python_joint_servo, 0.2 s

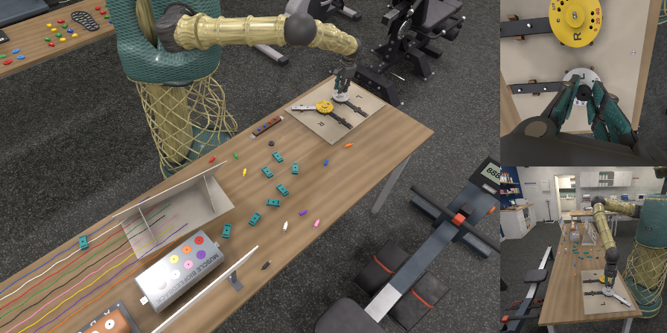R joints 106 12 49 84 -67 -57 -151, 806 31 86, 0 0 -100, -51 86 0, 24. Torso joints 687. Base. Camera 605 -1424 1232, -11 60 -79, 98 19 0
arm.servo_j([1.847, 0.210, 0.861, 1.471, -1.170, -0.987, -2.640])
arm.gripper.move(0.024)
torso.move(0.687)
base.move(0.000, 0.000, 0.000)

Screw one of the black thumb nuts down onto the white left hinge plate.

arm.servo_j([1.836, 0.201, 0.862, 1.449, -1.167, -0.988, -2.650])
arm.gripper.move(0.000)
